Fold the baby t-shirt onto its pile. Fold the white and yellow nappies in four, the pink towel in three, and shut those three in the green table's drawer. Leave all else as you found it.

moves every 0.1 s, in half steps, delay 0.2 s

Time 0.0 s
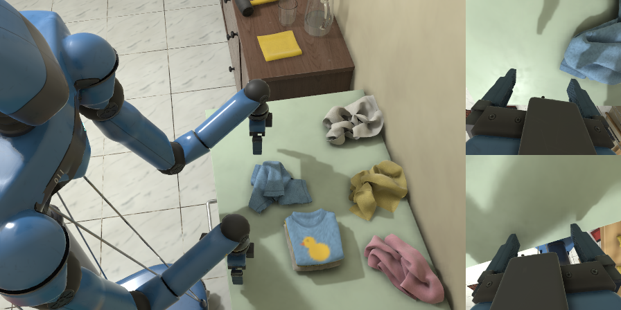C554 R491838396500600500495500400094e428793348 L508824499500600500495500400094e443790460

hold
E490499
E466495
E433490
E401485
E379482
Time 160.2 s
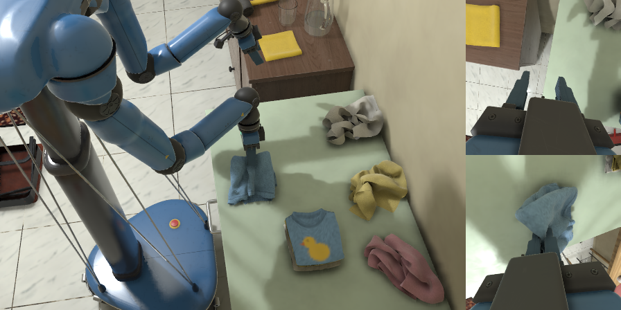C554 R503824478504596471513470405010e447757437 L511789562536593513513508401049e421762525

R524454483512500502500
R526456483512500502500
R531458482512500502500
R533460480514500502500
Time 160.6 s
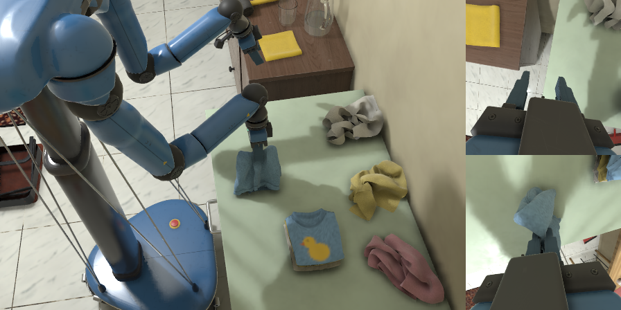C554 R509812474503598481513481403010e447758432 L511789562536593513513508401049e421762525

R535462476514500502500
R540462475514500502500
R542462471514500502500
R544464469516500502500
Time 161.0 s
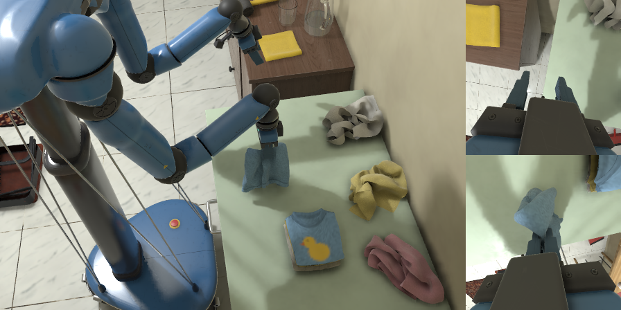C554 R516804469501600492513491401010e451757430 L511789562536593513513508401049e421762525

R544468471516500502500
R542468471514500502500
R540468473512500502500
R538470475512500502500
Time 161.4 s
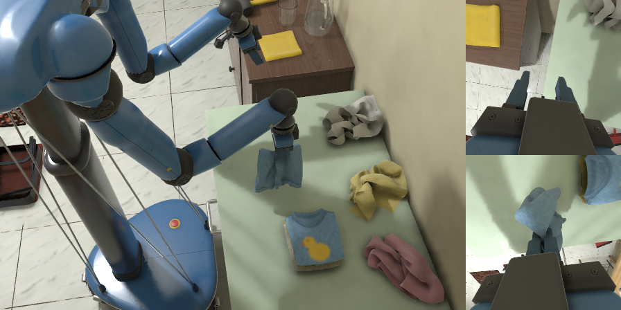C554 R525797464500600502513502401010e455756428 L511789562536593513513508401049e421762525

R533474478512500502500
R527480481510500501500
R515488490
R504496497
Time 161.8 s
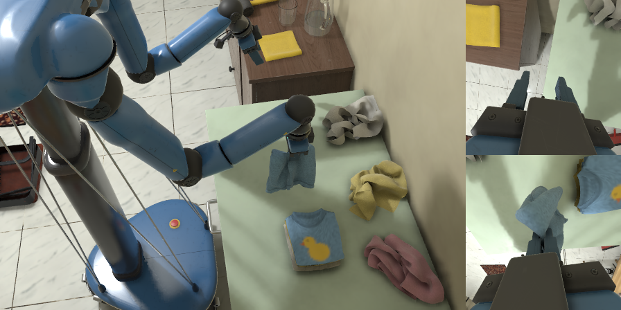C554 R534790457499599512513512402009e462754426 L511789562536593513513508401049e421762525

hold
hold
hold
hold
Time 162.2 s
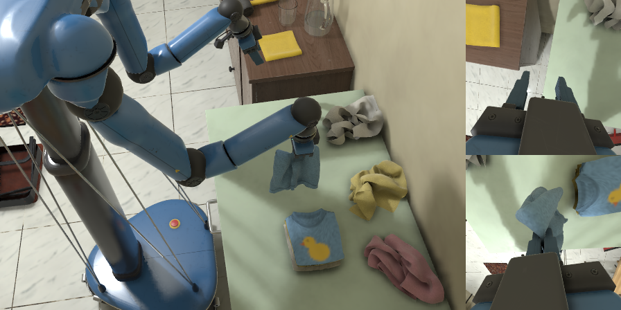C554 R535789457498599513513514402009e463754426 L511789562536593513513509401049e421762525

hold
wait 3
R510504485504500501500
R522510471506500501500
R527514461506500501500
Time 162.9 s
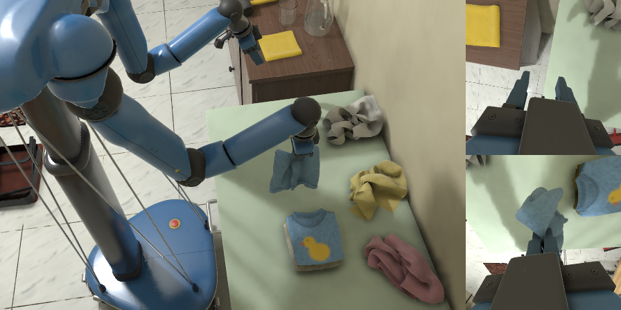C554 R535789457499599513513513402009e463754426 L511789562536593513513508401049e421762525

R527516459506500501500
R523516459506500501500
R519514460506500501500
R513512461506500501500
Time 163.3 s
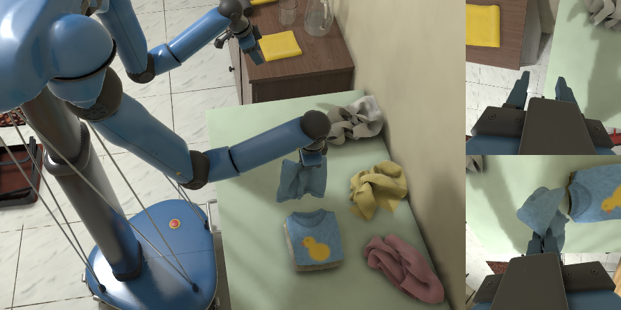C554 R541793448497598518513519403009e466752422 L511789562536593513513509401049e421762525

R509512463506500501500
R507512463506500499500
R505512462506500499500
R505512464508500501500
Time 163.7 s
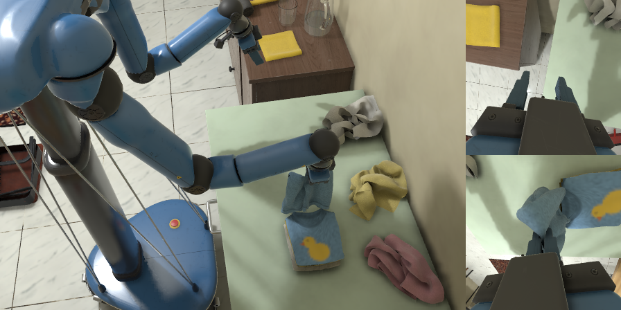C554 R544796439497597523512523404009e468752418 L511789562536593513513508401049e421762525

R505512464508500501500
R505514464506500501500
R505516464506500501500
R505518464508498501500
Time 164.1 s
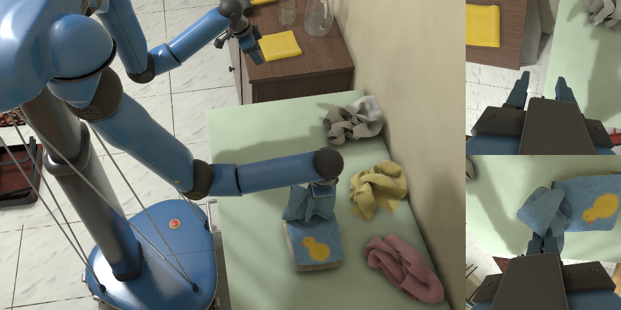C554 R545798432497596528512528405009e468752415 L511789562536593513513508401049e421762525

R505522462510500501500
R505526460512500502500
R505528462512500502500
R505530462510500501500
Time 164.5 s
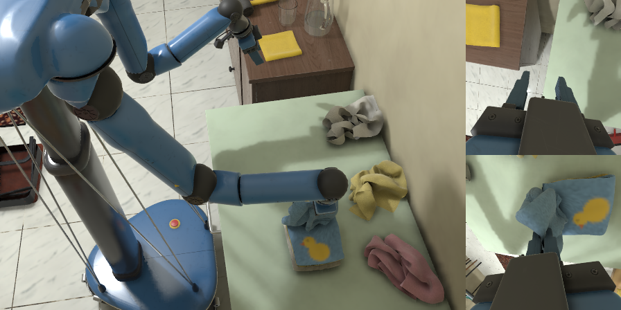C554 R546803423495594535512535407009e470751410 L511789562536593513513508401049e421762525

R505530464510500501500
R504530468508500501500
R504530470508500499500
R502530472508500501500
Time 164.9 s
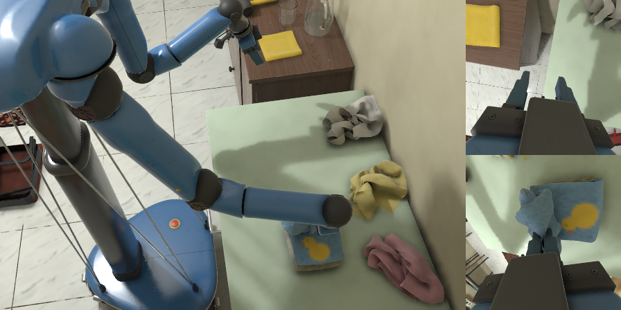C554 R548810415494590542512543410009e473748405 L511789562536593513513508401049e421762525

R503530474508500501500
R503532476506500501500
R503536476506500501500
R505540476506500501500
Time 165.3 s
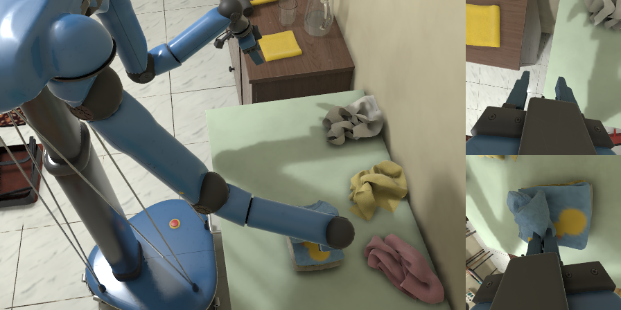C554 R548816410494588547512548413009e477746402 L511789562536593513513508401049e420762525

R503540480
R502526488502500500500
R499510496500500500500
hold
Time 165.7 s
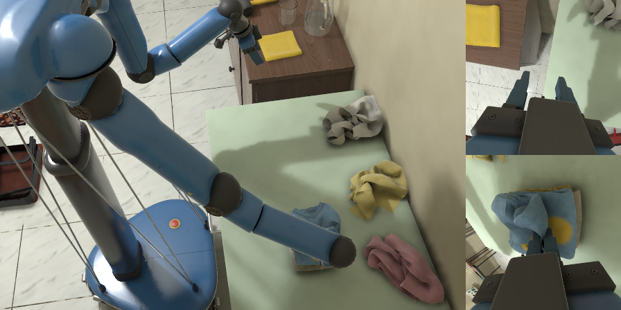C554 R549825405493585551511552415009e487737396 L511789562536593513513508401049e420761525

hold
R498504498488500498500
R499500496476500497500
R498498498470500496500
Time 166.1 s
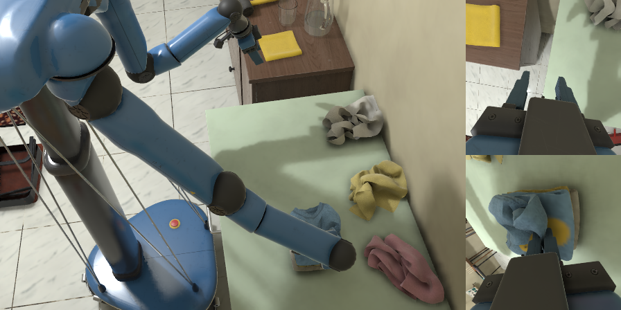C554 R549825405493585552511552415009e487737396 L511789562536593512513508401049e420762525

R498494500470500496500
R498494498472500496500
R499496496476500497506
R499498494480500497500
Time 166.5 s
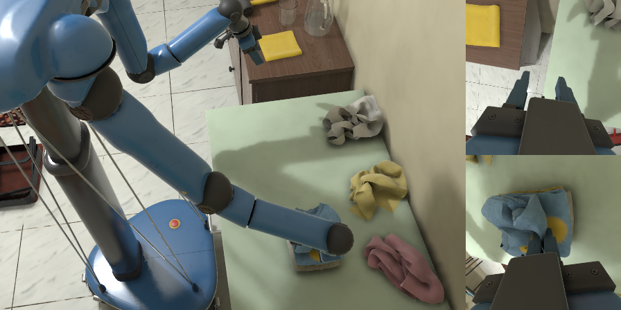C554 R549824404495594535512535407009e478745402 L511789562536593513513509401049e421762525

R501498494484500498510
R501500494488500498500
R501498492490500499516
R501498490492500499500
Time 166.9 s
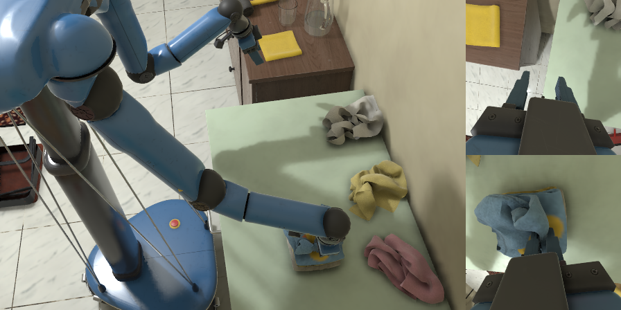C554 R549823403497598520513520403019e474748406 L511789562536593513513509401049e421762525

R501498490492500499516
R501500490494500499500
R500500488494500499507
R502498486
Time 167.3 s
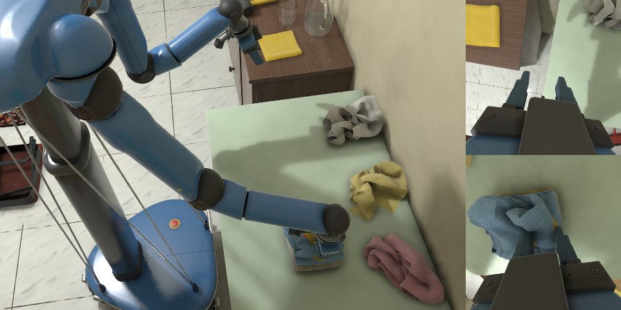C554 R550823401498599514513514402049e474748406 L511789562536593513513508401049e421762525

R502500486496500499500
R502500486496500499500
R502500486496500499503
R502498484496500499500
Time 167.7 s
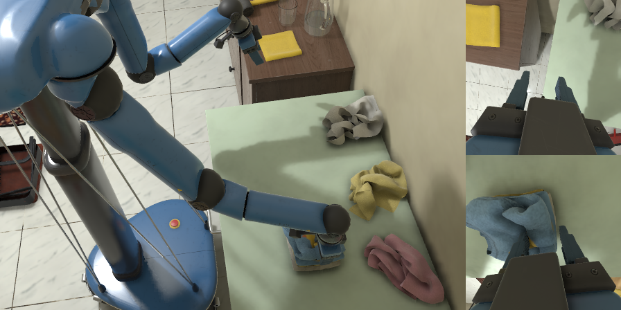C554 R550823398498599511513511401056e474748406 L511789562536593513513509401049e421762525

R502498482
R503500480498500500500
R503500478
R503500476498500500500
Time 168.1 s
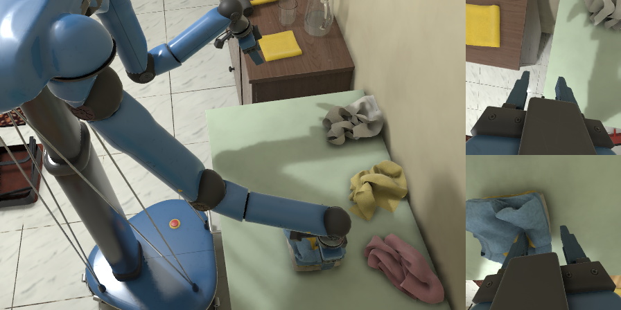C554 R550823394499600508513509401059e475748405 L511789562536593513513508401049e421762525

R501498476
R497488475500500498500
R491474473502500496500
R484460470507500495500
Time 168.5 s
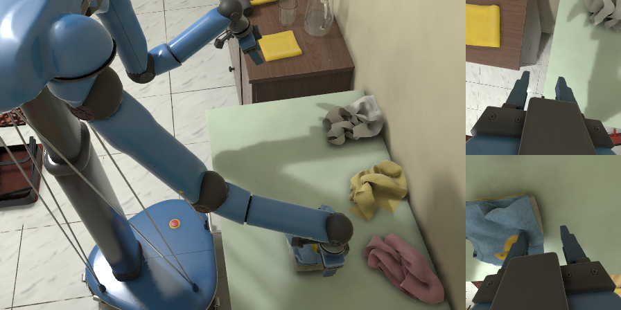C554 R551823390499600507513507401059e476747403 L511789562536593513513509401049e421762525

R478450469509500493500
R480450471509500495500
R481458475506500497500
R490476487
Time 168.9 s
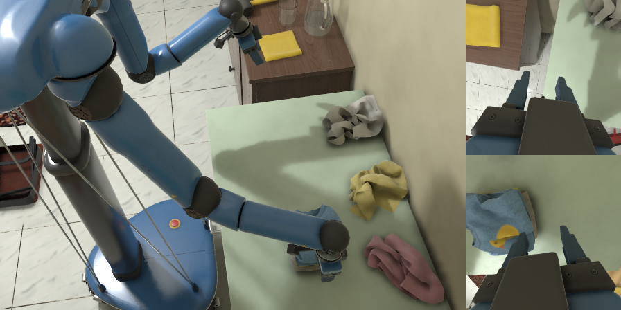C554 R547813382504599512513512402059e469750400 L511789562536593513513508401049e421762525

R496492498502500498500
hold
R500500500
hold
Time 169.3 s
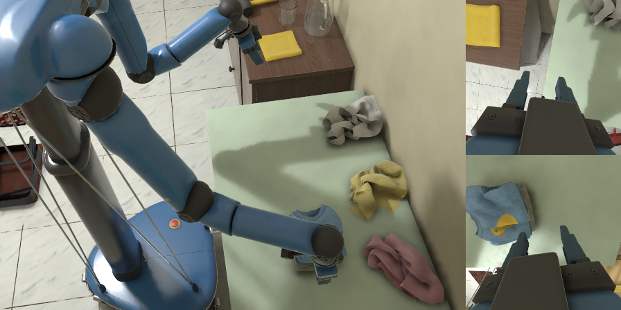C554 R545809380505599515514514402059e467751399 L511789562536593513513509401049e421762525

hold
R500500498
hold
hold
hold
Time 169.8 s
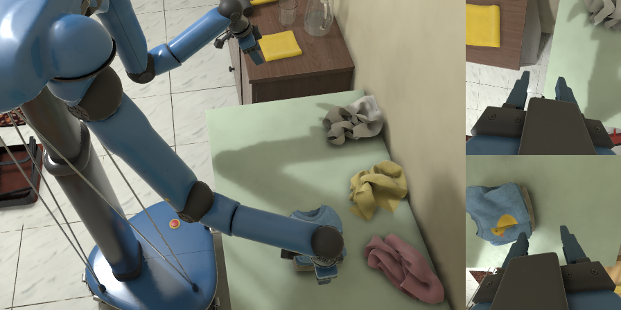C554 R545809380505599515514514402059e468751399 L511789562536593513513509401049e421762525

R501500508498486500500
R502500518494472497500
R503500523495466495500
R503500525494466497500
R503500525494466497500
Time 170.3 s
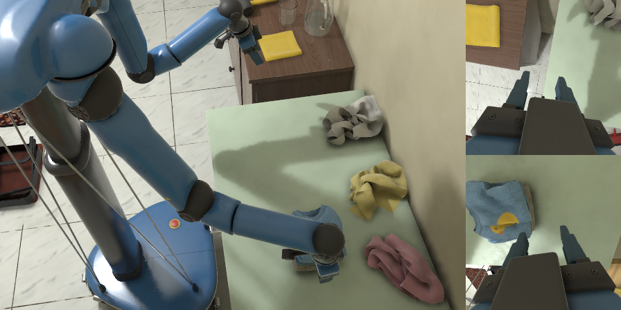C554 R546809382505599513527512404059e467751401 L511789562536593513513509401049e421762525

R503502527494464497503
R503502525494466497500
R503500527494466497500
R503500527494464499500
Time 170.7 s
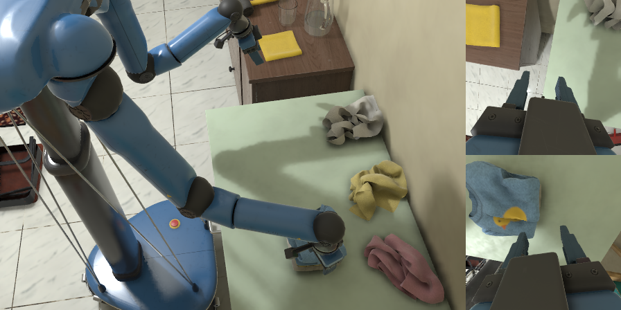C554 R547810388504599510552507415059e467752404 L511789562536593513513509401049e421762525

R502502529496464499500
R504502529496466499500
R502502529494466499500
R503500527494466499500
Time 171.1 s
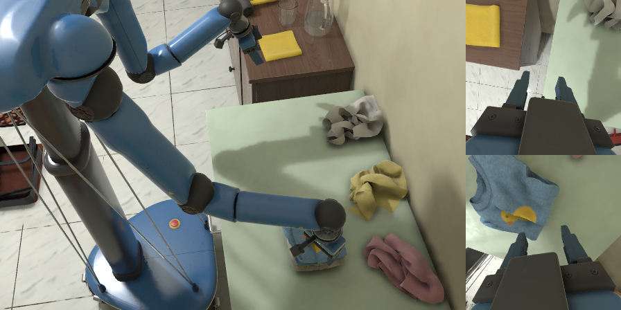C554 R547810393502600507570503429062e468752406 L511789562536593513513509401049e421762525

R502500529496466499500
R502502529496466499500
R502502529496468501500
R500502528496468501500
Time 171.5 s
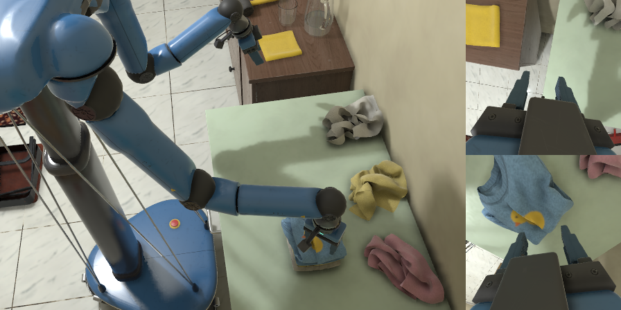C554 R548810399501600504587501450062e468752409 L511789562536593513513509401049e421762525

R501502526498468500500
R501504526498470500500
R499504526498472500500
R499504526498472500500
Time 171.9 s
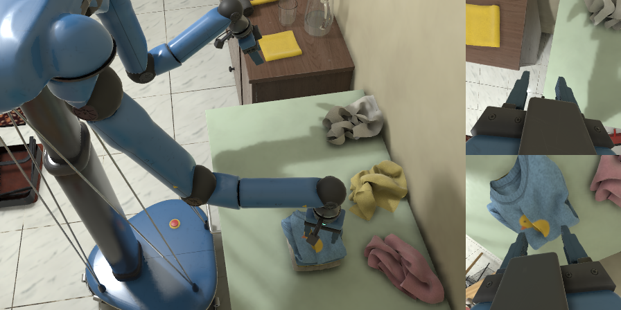C554 R548811405500600501596500473062e468752411 L511789562536593513513509401049e421762525

R497506526500472500500
R497520526500472500500
R496538528500472500500
R497546524500478500500
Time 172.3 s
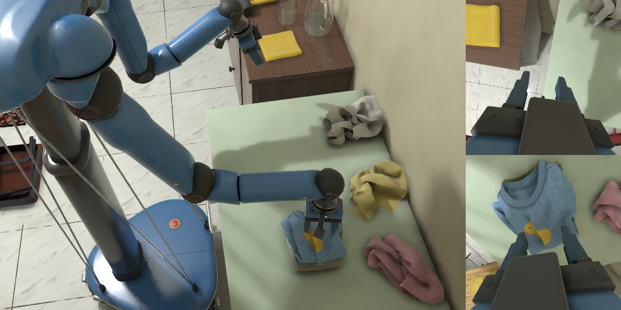C554 R548812411500600500600500494062e468752414 L511789562536593513513509401049e421762525

R498546518500484500500
R499536510500490500500
R500522502
R500514500
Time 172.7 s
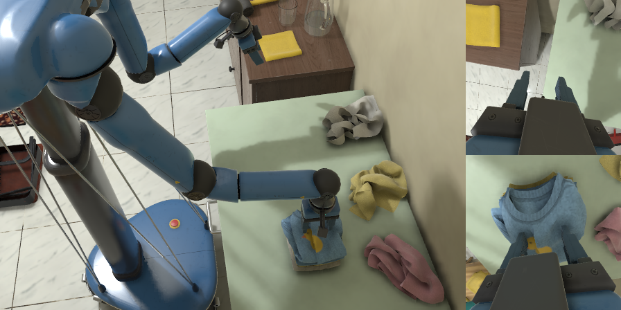C554 R547822416500600500599500513062e469752416 L511789562536593513513509401049e421762525

R498510500
hold
hold
hold
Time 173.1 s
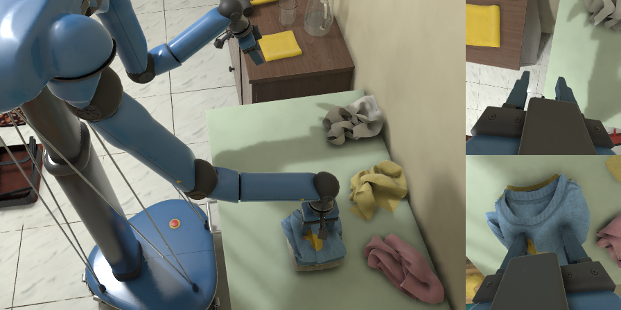C554 R548825417500600500599500514062e469752416 L511789562536593513513509401049e421762525

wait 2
R500486500
R500472500
R500462500
R500454498500500498494
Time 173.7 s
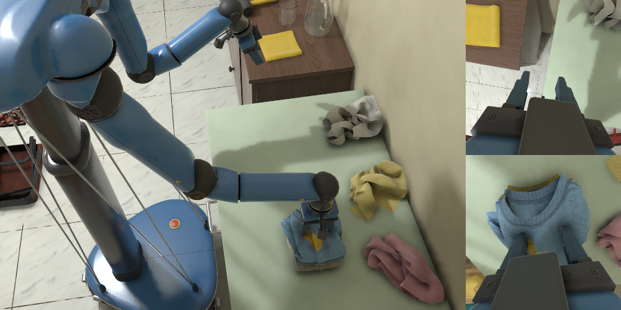C554 R547824417500600500599500513062e469752416 L511789562536593513513508401049e421762525

R498442498501500492495
R495434495504500484488
R491432493505500478500
R491436493503500478500
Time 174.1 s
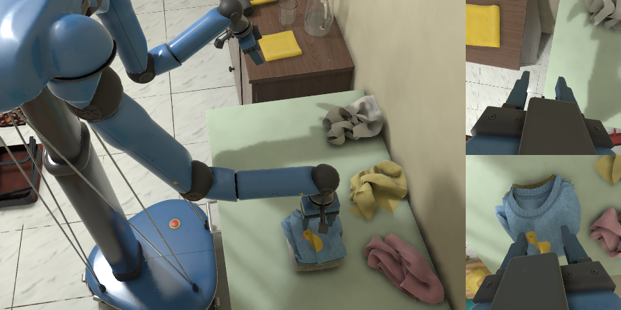C554 R547812416504600500599496513062e463754415 L511789562536593513513508401049e421762525

R495462495502500486500
R500488498
hold
L502500500
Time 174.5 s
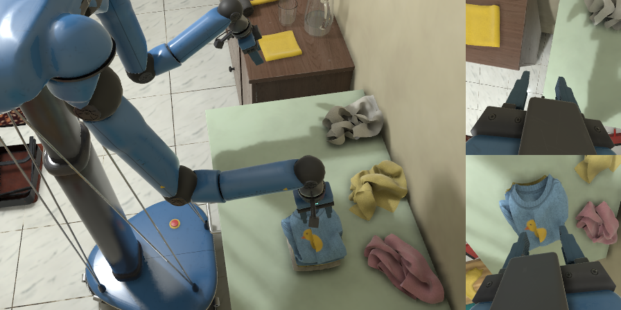C554 R545801415517598503598483513050e457757414 L511789562536593513513508401049e421762525

R500500500
hold
hold
hold
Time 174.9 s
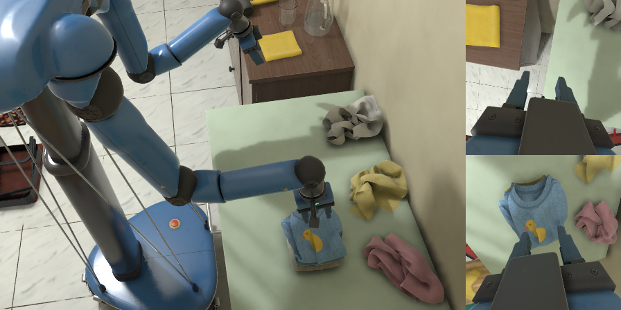C554 R546802415517599503598483513050e457757414 L511789562536593513513508401049e421762525

R488492502500502498500 L519506476501500494497
R477484505500504498500 L538514453499500490500
R473480505500504498500 L548516440498502488500
R471478504501502496497 L551516434496502483493
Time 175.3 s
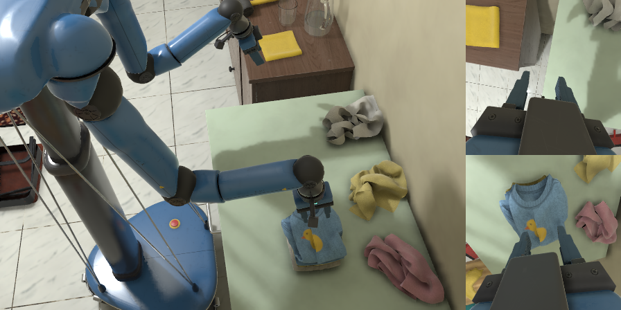C554 R545801415518598503598482513050e456757415 L513790560537592513513508401049e420762525

R469476506501502496497 L553516430496500481500
R467474506502504498500 L554518428496500483495
R465476506502504498500 L556518429496502483500
R467478508501502496500 L558520427496502483500
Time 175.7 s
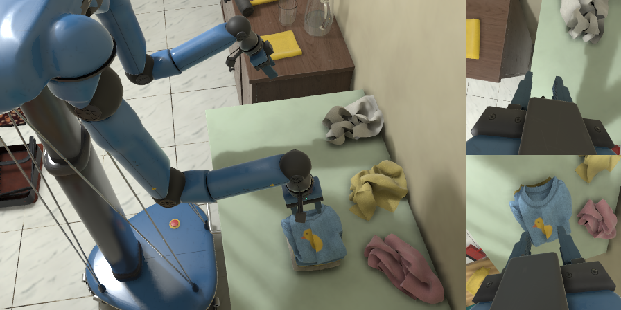C554 R539796416520598502597480510050e449759415 L524794546547587511513505401039e420762523

R463480507501504496500 L558520429498500486500
R459484507502504496500 L555518431498500488496
R457488509502504496500 L551516432497502490500
R453492508502506496496 L549516436
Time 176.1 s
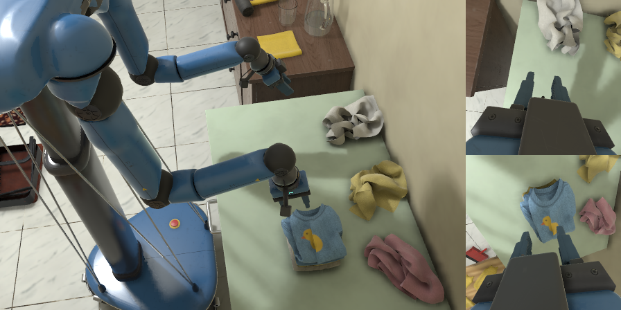C554 R531791418523597503597477507047e442761415 L536798530557582509514502401034e424761522

R442500511503506492500 L548518440
R434508514503508490493 L546518441500500498500
R430512513505510491500 L541516447
R436510512505510491500 L534512456
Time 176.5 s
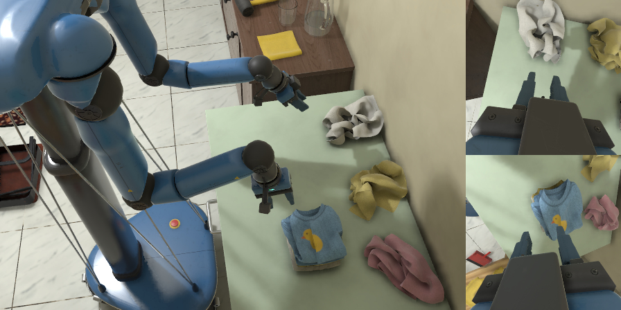C554 R518790420528596504596472502046e424762415 L549803514560579508513500401030e435759519

R461506507503508494500 L519506474
R488502502
R500500500502500500500
hold
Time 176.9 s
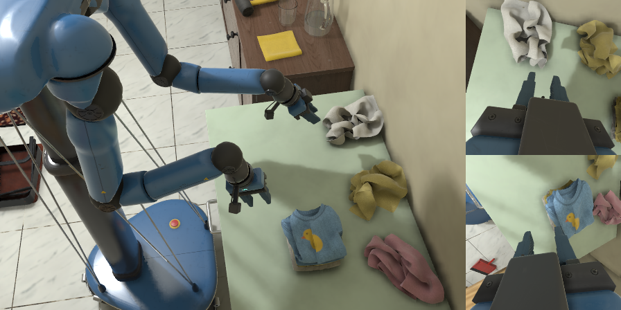C554 R507791422534594504594466495040e412761414 L555805507561579509513501401030e440758517

hold
R500502500 L498500500
R498508500e498508500 L498508500e500508500
R498522500e498524500 L500522500e500524500
